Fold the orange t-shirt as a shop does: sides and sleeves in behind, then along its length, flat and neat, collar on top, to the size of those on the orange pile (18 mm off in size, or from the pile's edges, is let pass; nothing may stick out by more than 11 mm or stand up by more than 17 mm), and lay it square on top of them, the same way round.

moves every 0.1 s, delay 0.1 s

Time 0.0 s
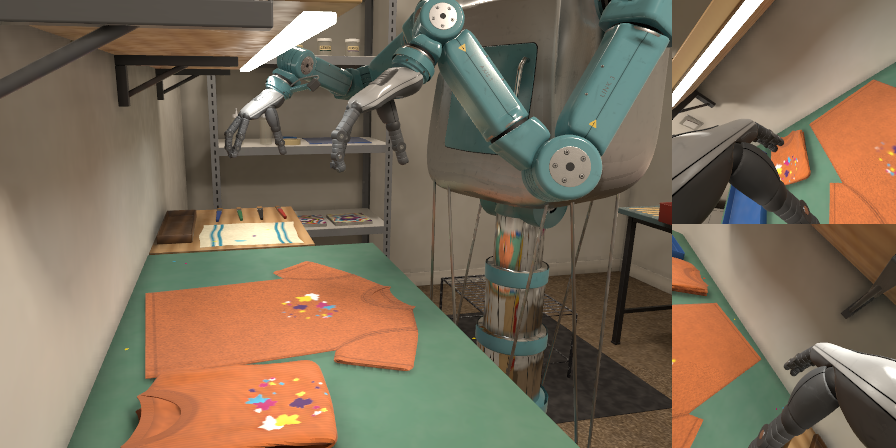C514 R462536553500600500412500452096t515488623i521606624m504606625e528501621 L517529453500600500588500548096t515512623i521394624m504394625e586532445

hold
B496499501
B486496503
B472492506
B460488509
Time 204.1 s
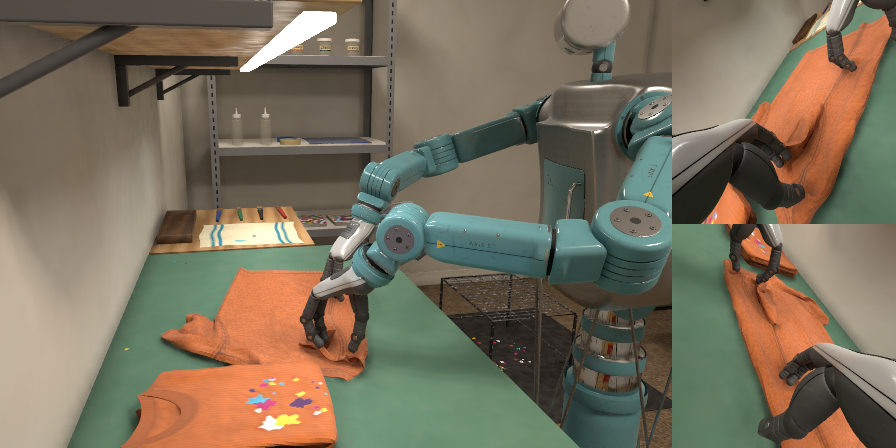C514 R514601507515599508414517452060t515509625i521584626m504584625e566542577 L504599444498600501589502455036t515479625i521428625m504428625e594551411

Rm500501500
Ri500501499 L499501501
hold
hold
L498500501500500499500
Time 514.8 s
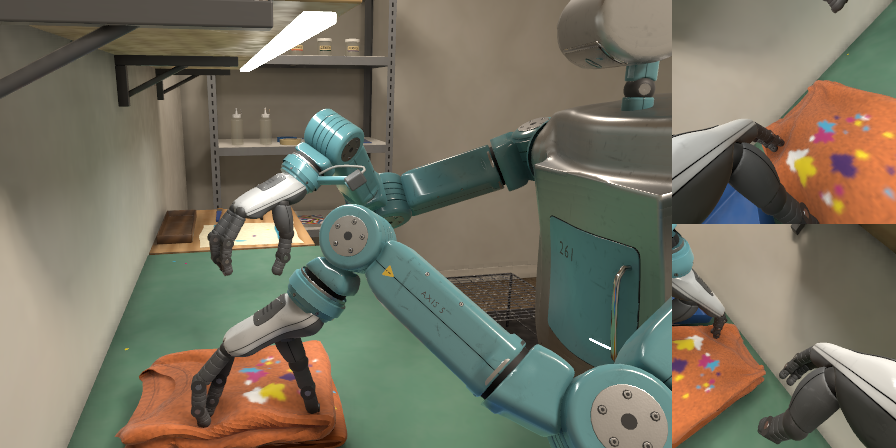C514 R474564432484598493411483458060t515509624i521584626m504584625e528556505 L481589383498600499599502512096t515512623i521396625m504394625e561573349

L502500500
L503500500
L503500501
L502500501
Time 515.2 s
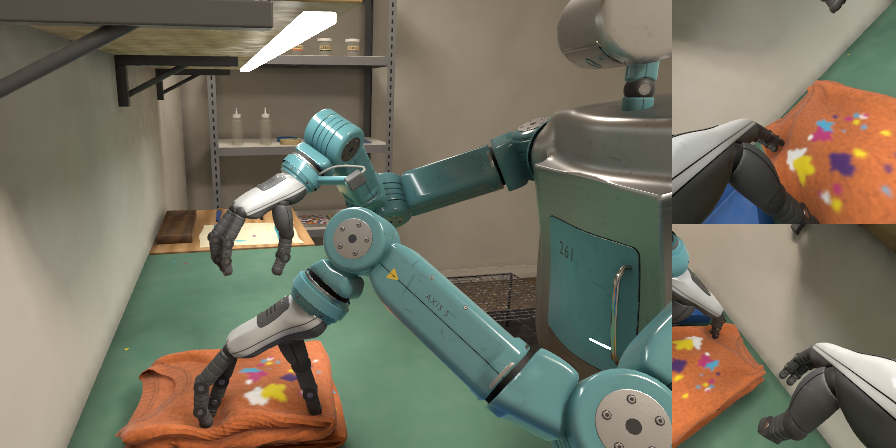C514 R474564432484598493411483458060t515509624i521584626m504584625e528556505 L482590383497600499599503512096t515512623i521396625m504393625e562574349

L502500500
L503500500
L503500500
L503500500
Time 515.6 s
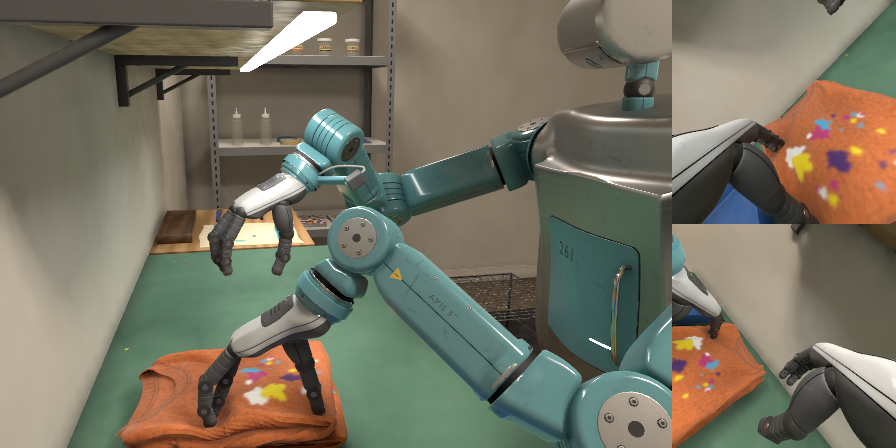C514 R474564432484598493411483458060t515509624i521584626m504584625e528556505 L483590383497600499599503512096t515512623i521396625m504393625e562574349

hold
L502500500
hold
hold
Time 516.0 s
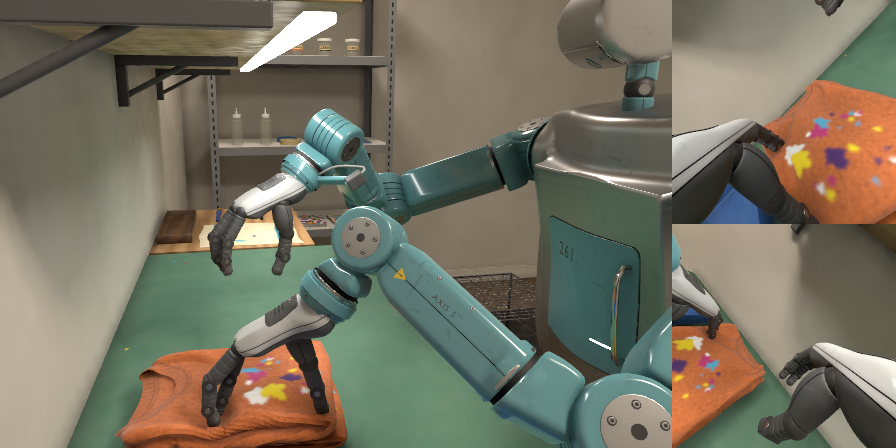C514 R474564432484598493411483458060t515509624i521584626m504584625e528556505 L484589383497600499599503512096t515512623i521396625m504393625e563575348

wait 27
L500497501500500501500
L500494501500500502500
L500491500499500503500
L500490500499500504500
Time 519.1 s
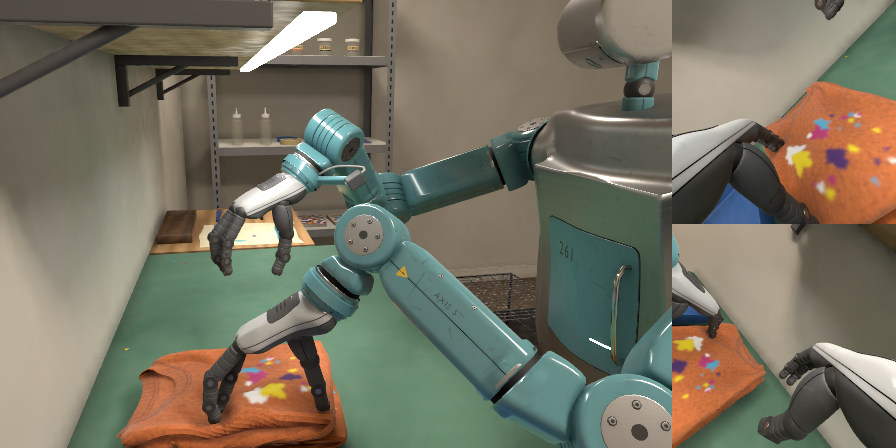C514 R474564432484598493411483458060t515509624i521584626m504584625e528556505 L484588384496600499599504512096t515512623i521396625m504393625e563575348

L500491500499500505500
L500492501500500505500
L496494503500500504500
L492496505
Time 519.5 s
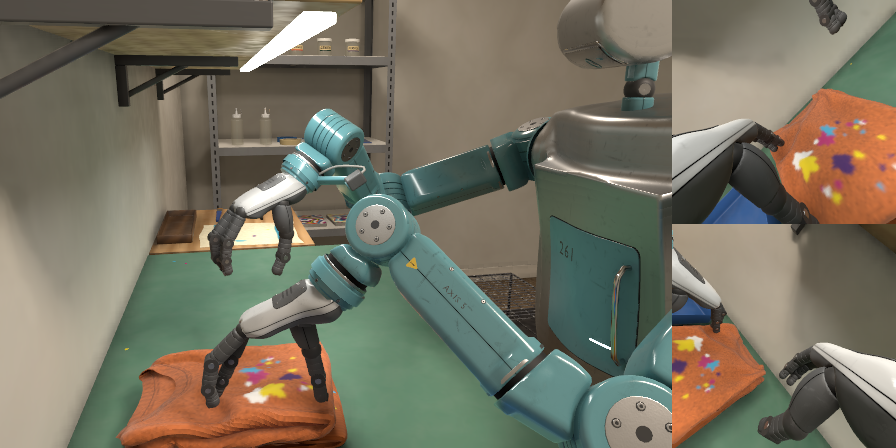C514 R474564432484598493411483458060t515509624i521584626m504584625e528556505 L484584384489599498599511512096t515512623i521396625m504393625e563575347

L489498508499500501500
L488499508
L491500506
L496503503
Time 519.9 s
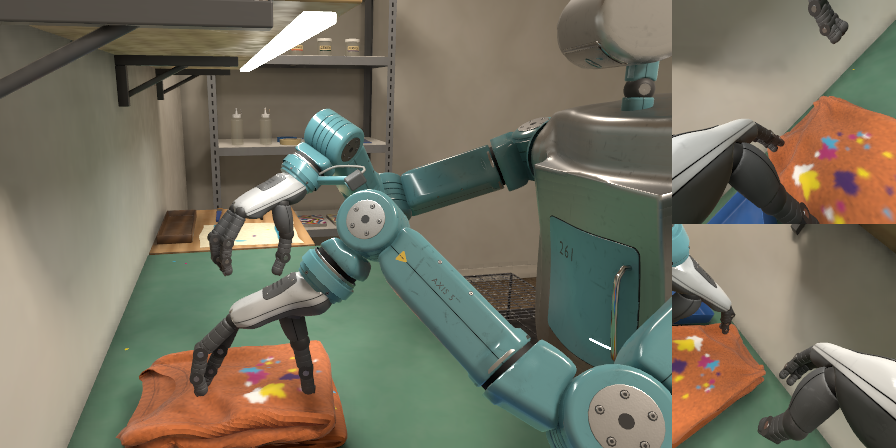C514 R474564432484598493411483458060t515509624i521584626m504584625e528556505 L480583387487599498598513512096t515512623i521396625m504393625e560573350

L498506501
L499507501
L499508501
L500509500e503502497
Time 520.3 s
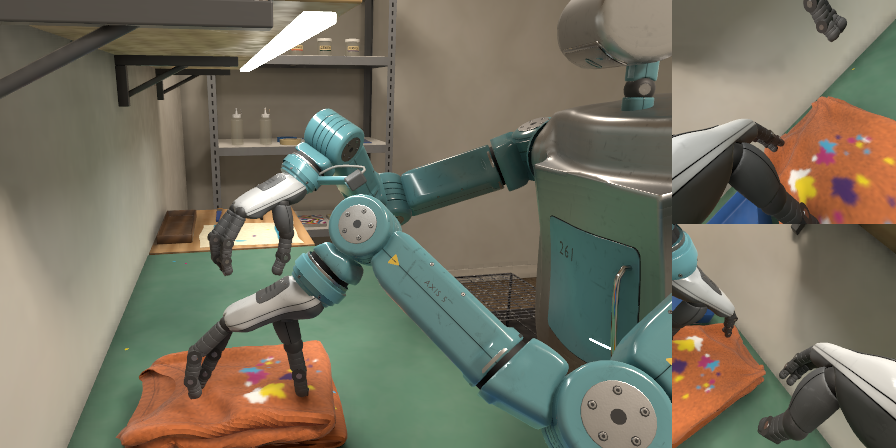C514 R474564432484598493411483458060t515509624i521584626m504584625e528556505 L478585387487599498598513512096t515512623i521396625m504393625e560573351

L500509500
L500507500
L500504500
L501502500
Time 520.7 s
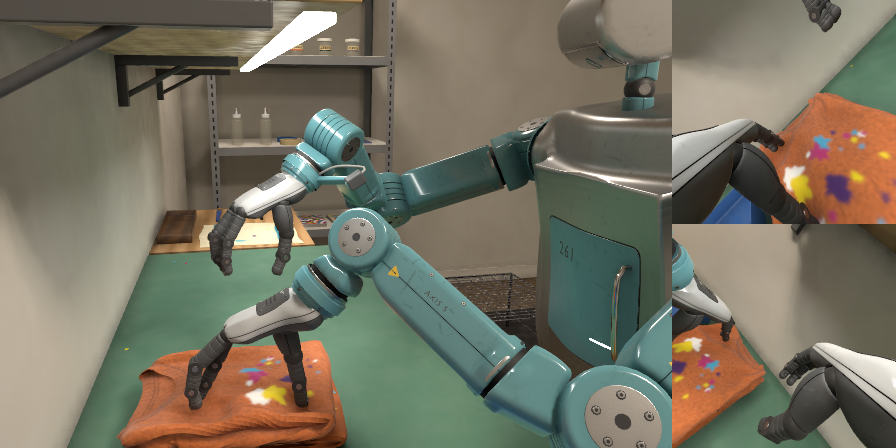C514 R474564432484598493411483458060t515509624i521584626m504584625e528556505 L478589388487599498598513512096t515512623i521396625m504393625e561574351

L502501500
L502501500t501500500
L503501500
L503500501
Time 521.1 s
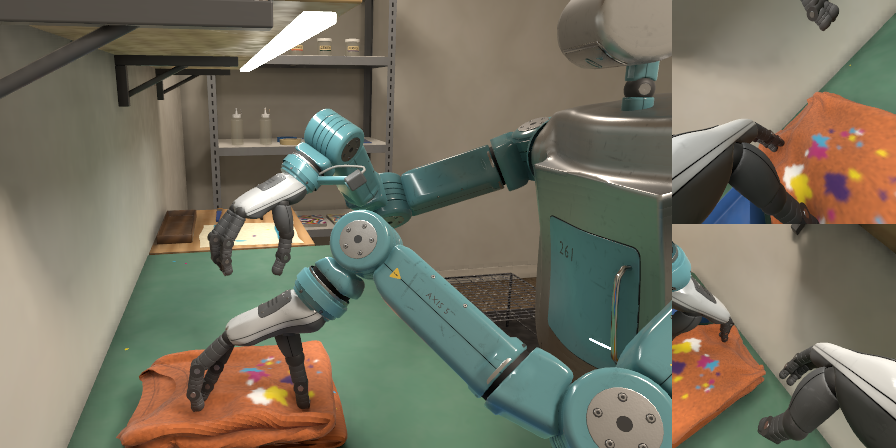C514 R474564432484598493411483458060t515509624i521584626m504584625e528556505 L479589388487599498598513512096t515512623i521396625m504393625e562575351

L503500501
hold
L502501500
Lt500502499
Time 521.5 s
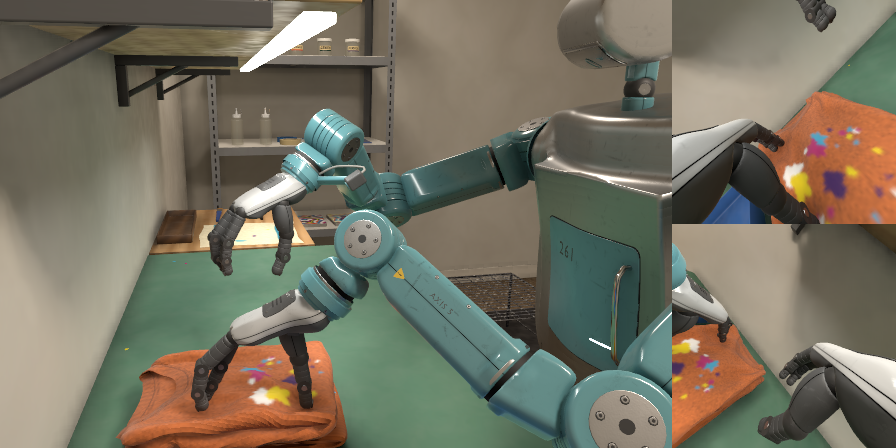C514 R474564432484598493411483458060t515509624i521584626m504584625e528556505 L480589388487599498598513512096t515511623i521396625m504393625e562575351

hold
hold
hold
Lt501501499
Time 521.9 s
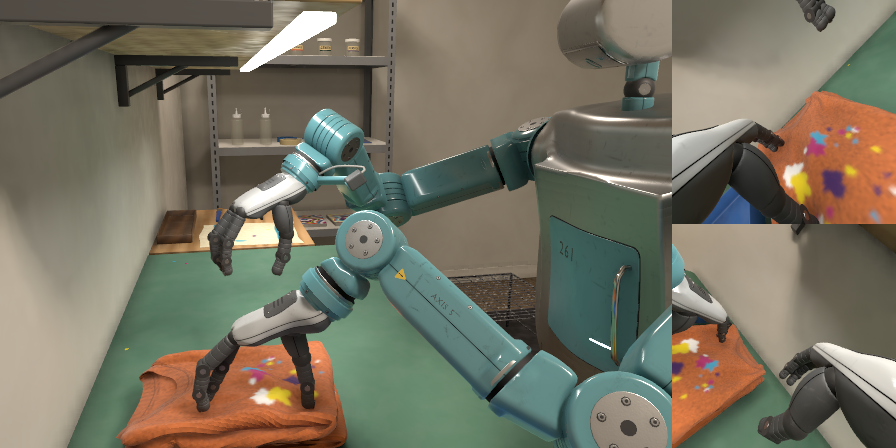C514 R474564432484598493411483458060t515509624i521584626m504584625e528556505 L480589388487599498598513512096t515512622i521396625m504393625e562575350

Lt501500500
Lt501499500
Lt501497501
Lt501496501
Lt501496501
hold
hold
Lt501499500
hold
hold
Lt500499500
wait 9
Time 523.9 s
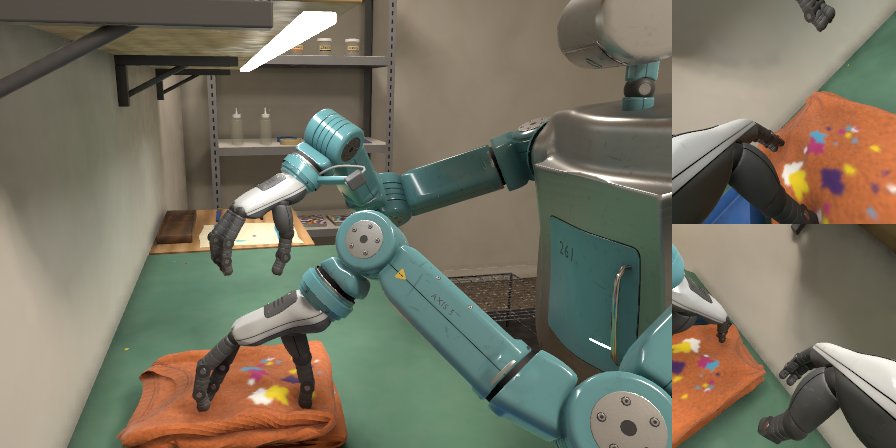C514 R474564432484598493411483458060t515509624i521584626m504584625e528556505 L480589388487599498598513512096t516508623i521396625m504393625e562575350

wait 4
L500501500
L501502500
L501503500
L500503501
L500502501
L501502501
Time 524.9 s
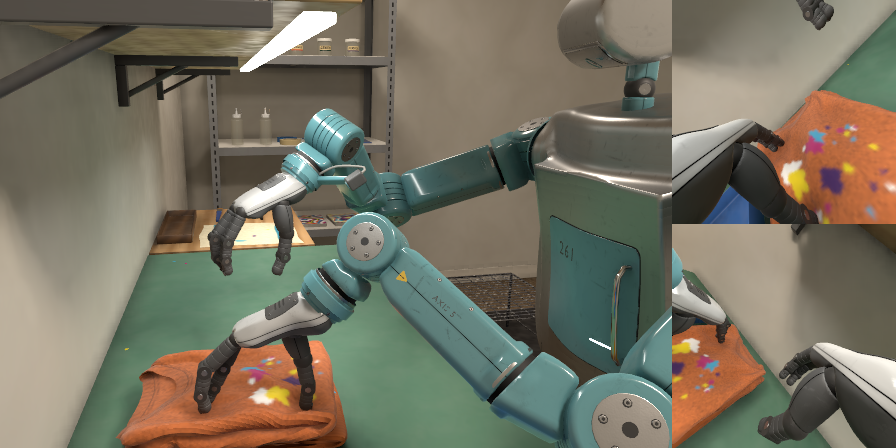C514 R474564432484598493411483458060t515509624i521584626m504584625e528556505 L480590388487599498598513512096t516508623i521396625m504393625e563576350

L502501500t501500500
L503501500
L503502501
L503502501
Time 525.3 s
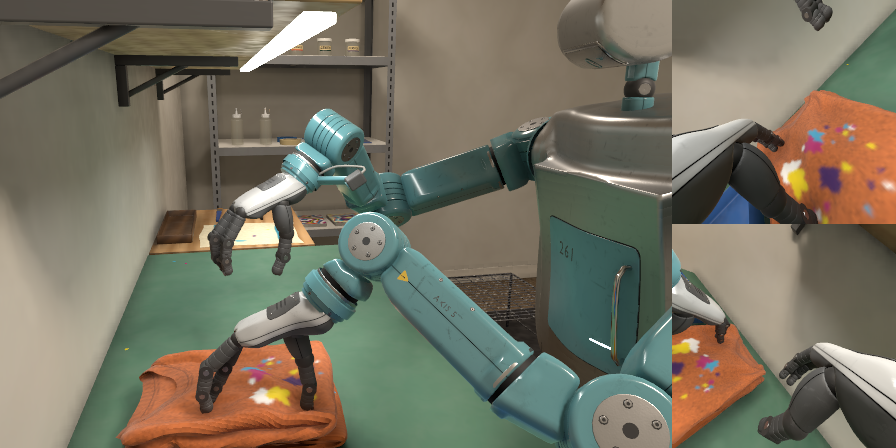C514 R474564432484598493411483458060t515509624i521584626m504584625e528556505 L481590388487599498598513512096t515506623i521396625m504393625e563576350

L503502501
L503502501t502502500
L503502501
hold
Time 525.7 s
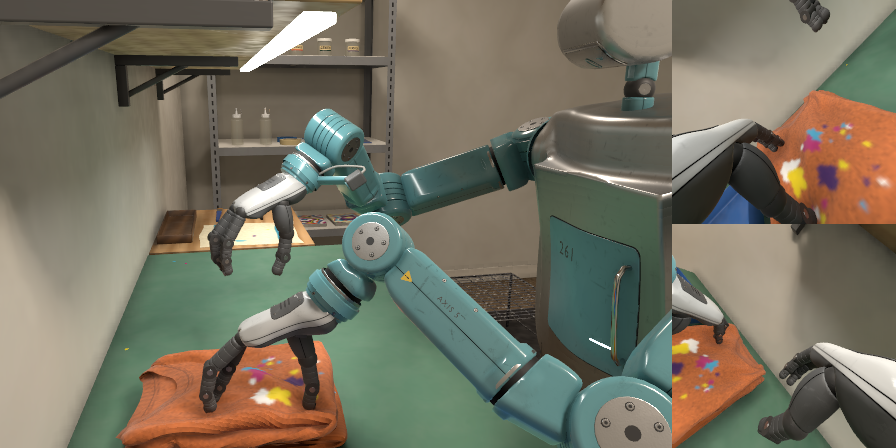C514 R474564432484598493411483458060t515509624i521584626m504584625e528556505 L482590388487599498598513512096t515505623i521396625m504393625e563576350

hold
hold
hold
hold
hold
L501502501
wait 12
Lt502503499
hold
hold
hold
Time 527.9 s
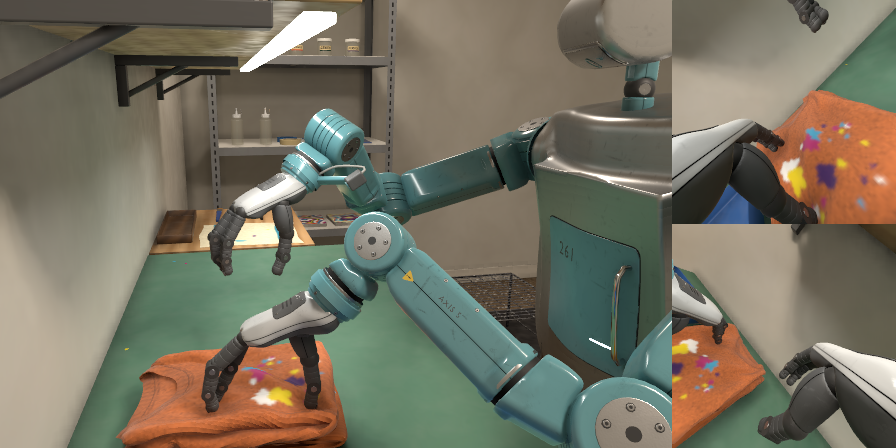C514 R474564432484598493411483458060t515509624i521584626m504584625e528556505 L482590389487599498598513512096t516506623i521396625m504393625e564577350

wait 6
L502501501
L502501501500500501500
L503501501500500502500
L503501501500500502500
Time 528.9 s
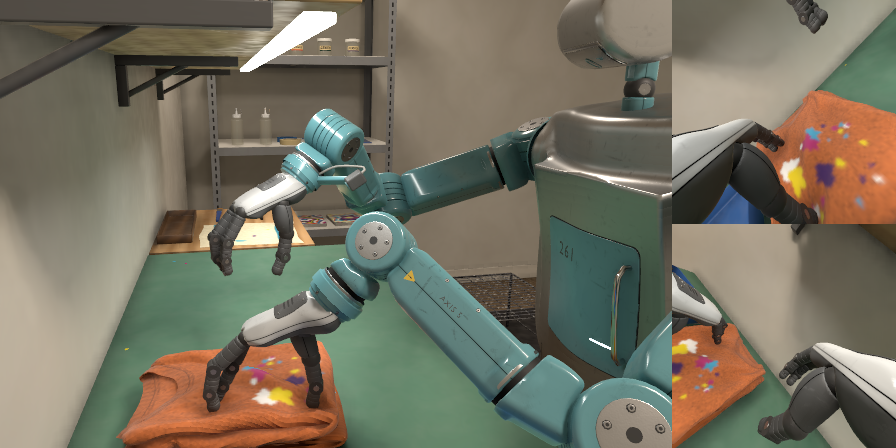C514 R474564432484598493411483458060t515509624i521584626m504584625e528556505 L483590389487599498598514512096t517506623i521396625m504393625e564577350

L503501501500500502500t501502500
L503500501500500502500
L504500500500500502500
L504500500500500502500t500502499
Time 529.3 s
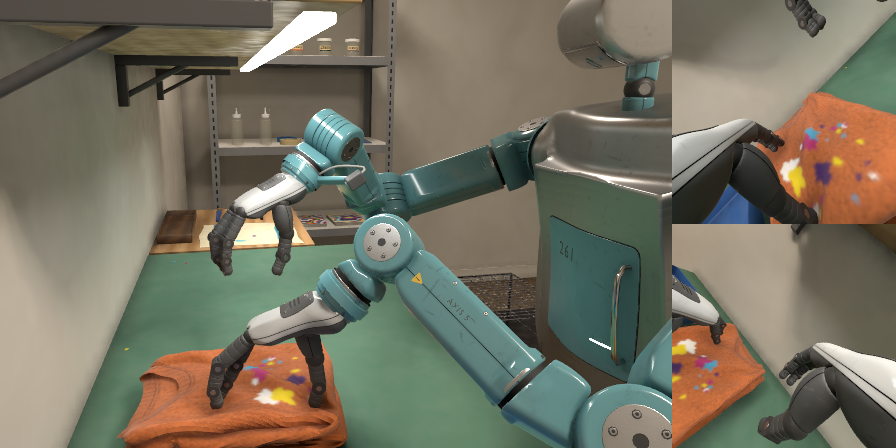C514 R474564432484598493411483458060t515509624i521584626m504584625e528556505 L484589389484599498598516512096t517506623i521396625m504393625e565578349

L503500501499500502500
L503500501499500502500
hold
L502500501500500501500
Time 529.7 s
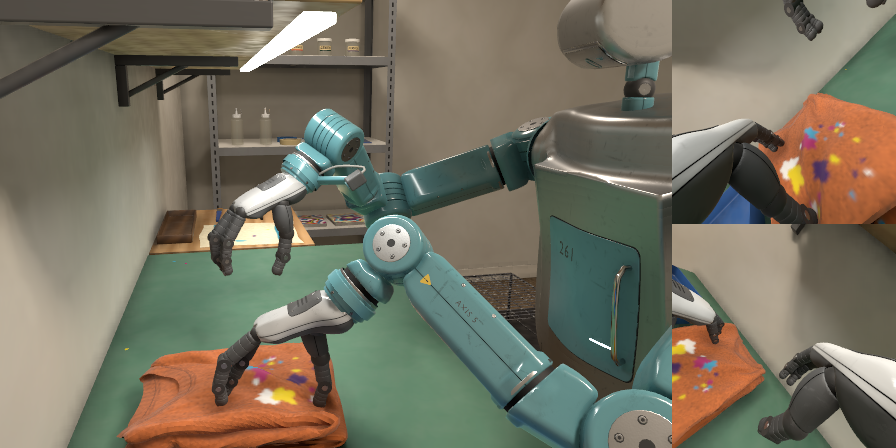C514 R474564432484598493411483458060t515509624i521584626m504584625e528556505 L485589389481598497597519512096t516506623i521396625m504393625e566579349

hold
hold
hold
hold
hold
hold
hold
hold
hold
hold
hold
hold
hold
hold
hold
hold
hold
hold
hold
Lt501501500
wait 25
Lt500501500
Lt499500500
hold
hold
hold
Lt501500500
hold
hold
R498500499 L500498500t499487503i500506501m500506500
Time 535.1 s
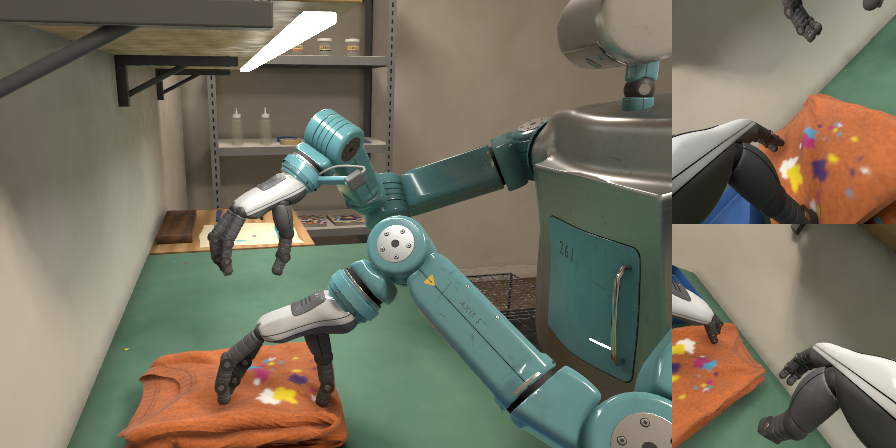C514 R474564432484598493411483458060t515509624i521584626m504584625e528556505 L486589389480598497597520512096t516507623i521396625m504393625e567579349

R496500499 L499495500t499488502i500511501m500511500
R495500499 L499493500t499488501i500511500m500512500
R495500499 L499492500t499491500m500512500
R495500499 L499491500t500499500i500506499m500512500
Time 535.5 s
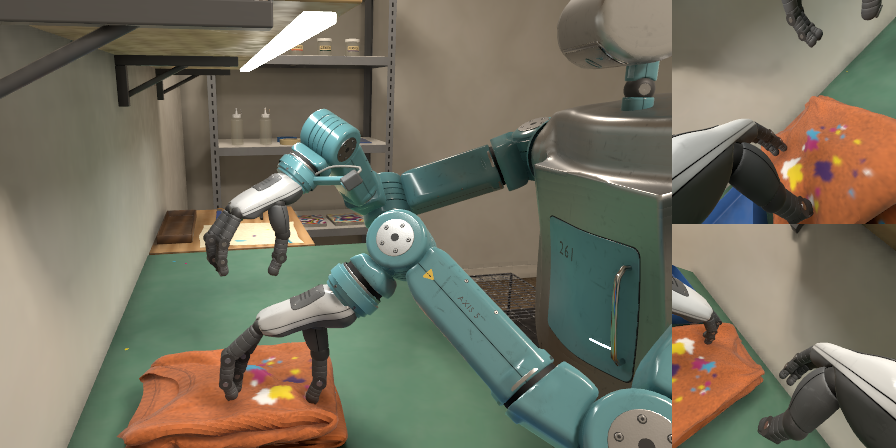C514 R472564432484599493411483458060t515509624i521584626m504584625e528556505 L485587389480598497597520512074t516495624i521408626m504404625e566578349

R494500499 L499490499t500499500i500504500m500505500
R493500498 L498488498t500499500i500505500m500505500
R492500498 L498486497500501501500i500504500m500503500
R492501498 L497485494500502500500t500498500i500502500m500502500
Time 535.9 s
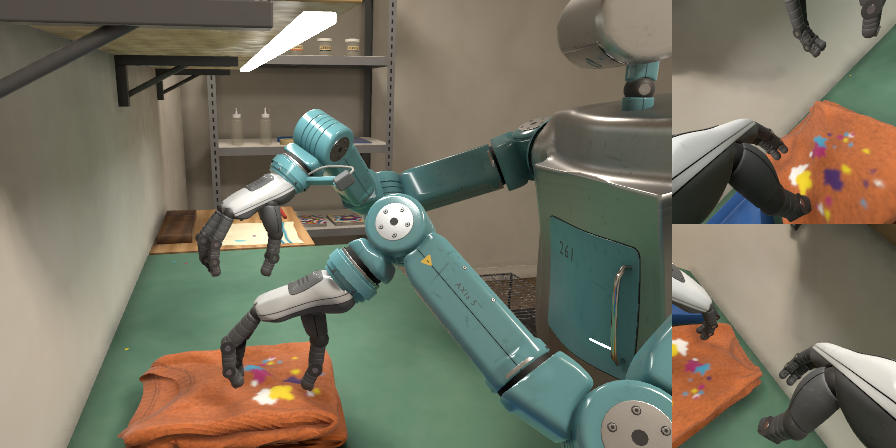C514 R469564431484599493411483458060t515509624i521584626m504584625e527555503 L485582389480598497597520512064t515492625i521413625m504413625e564577349

R492501498500500501500 L496484489500503500500t500488499i500508500m500505499
R492500499 L494482486500504500500t500497500i500502500m500501500
R492500499 L494483484500504500500t500490499i500507499m500504499
R492500498 L492484483500504500500t500505500i500497500m500499500
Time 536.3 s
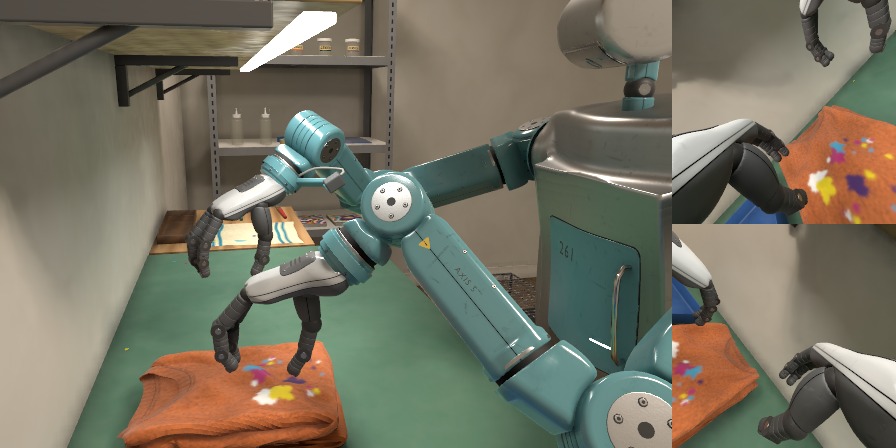C514 R466564431484598493411482458060t515509624i521584626m504584625e527554502 L483575384480598498598520507053t515486624i521418625m504417625e562573346

R492501498 L491487484500503500500t500505500
R492500498 L490488486500503500500
R492500498 L489490487500503500500
R492500498 L487491487500503500500
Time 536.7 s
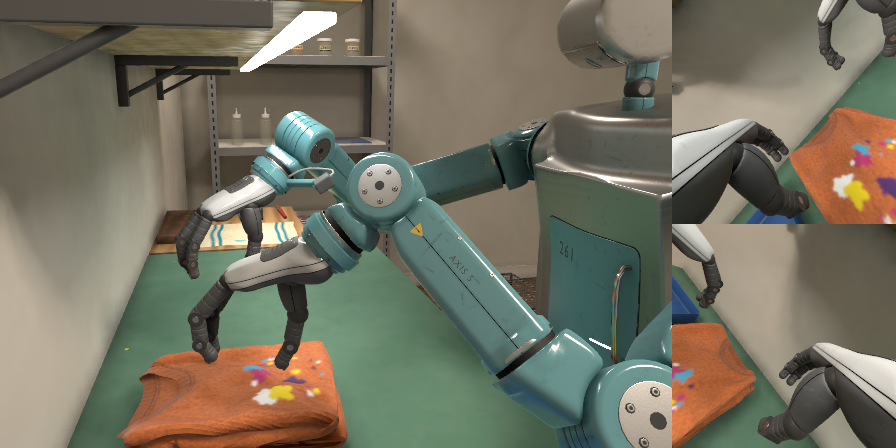C514 R462564430484598493411482458060t515509624i521584626m504584625e526553500 L479569378480598499598520502059t515490624i521416626m504416625e561569343

R492501499 L487493487500503499500
R493501499499500501500 L487493488
R494500498 L488494489500502500500
R494500499 L488496490500502500500
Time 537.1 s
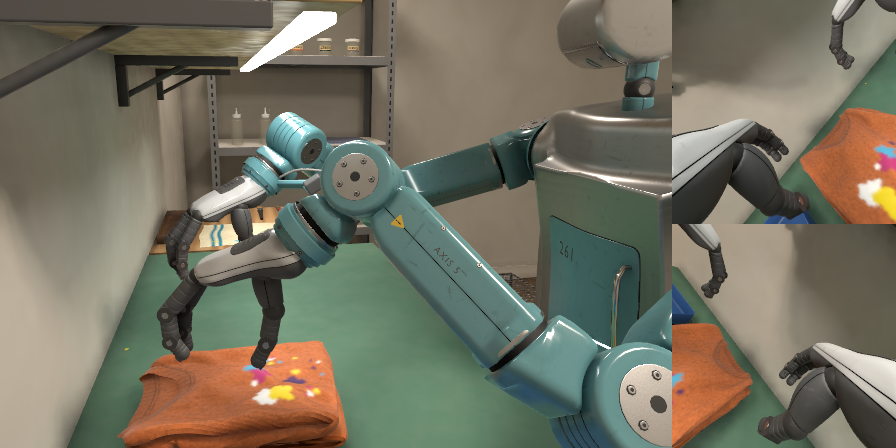C514 R459565429483598492411481458060t515509624i521584626m504584625e526552499 L473566373481598500598519499059t515490624i521416626m504416625e559564342

R494500499 L488497490500502500500
R495500499 L489498493500502500500
R497500499 L491498494
hold
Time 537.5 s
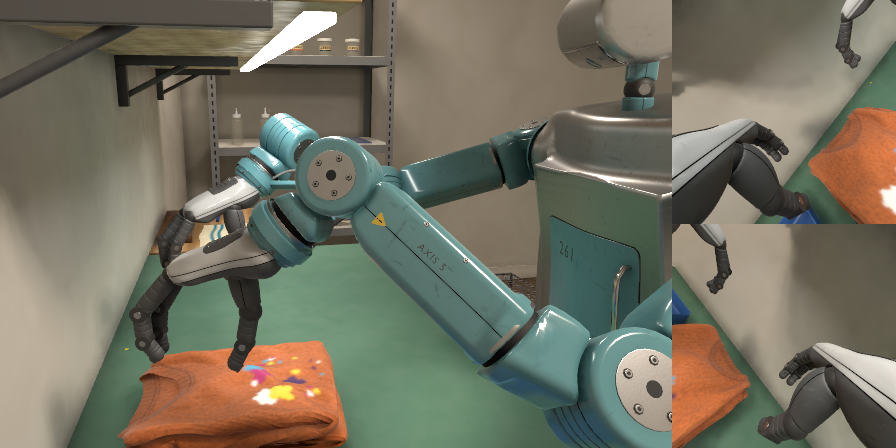C514 R457565429483598492411481458060t515509624i521584626m504584625e525552497 L468565369481598500598519495059t515490624i521416626m504416625e557561342

R499500500
L500500500
hold
L499501499500501500500
R498501499499498502500 L496501499501503502500
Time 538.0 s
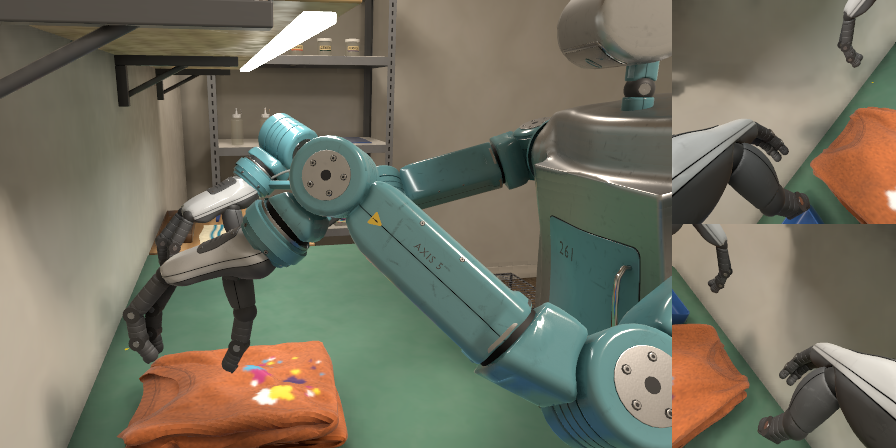C514 R456565429483598492411481458060t515509624i521584626m504584625e525552497 L468565369481598500598519495059t515490624i521416626m504416625e557560342

R495503497498495503500 L493502498501504504500
R493505496496493504500 L490504498502506505500
R492506495495493505500 L489505498502507506500
R492507495495492506500 L488507498502508507500
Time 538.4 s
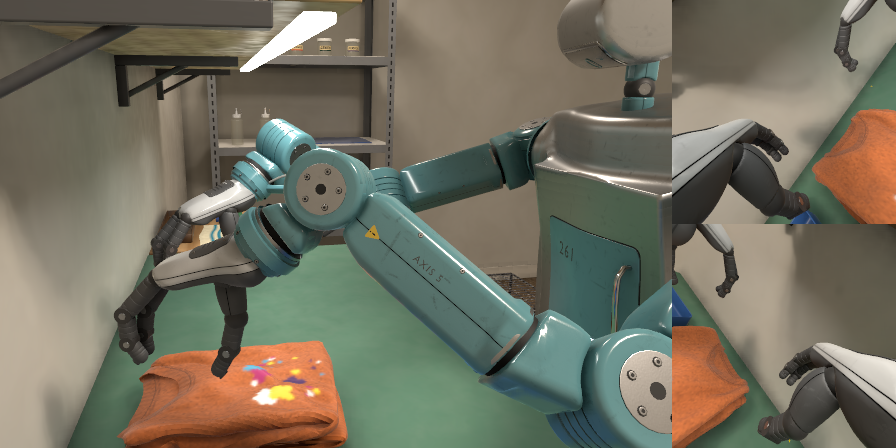C514 R454565428480597488415476453060t515509624i521584626m504584625e526553498 L465566368477597504597524490059t515490624i521416626m504416625e557561341

R492507495495491506500 L487507498502509508500
R491509495495490507500 L487508497503510509500
R491510494494489507500 L487509498503511509500
R492511495493489507500 L488511498503511509500
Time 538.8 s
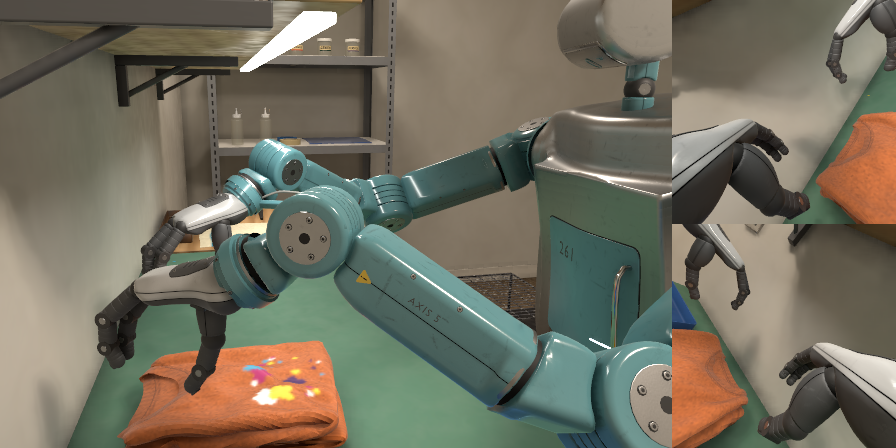C514 R451569425473594478424465445060t515509624i521584626m504584625e527557500 L459568367467594511591535478059t515490624i521416626m504416625e559563340

R492511496493489508500 L488511498503511510500
R493512496493488508500 L489512499503512510500
R494513496493488508500 L491512499502512510500
R495513497494490507500 L492512499502510509500
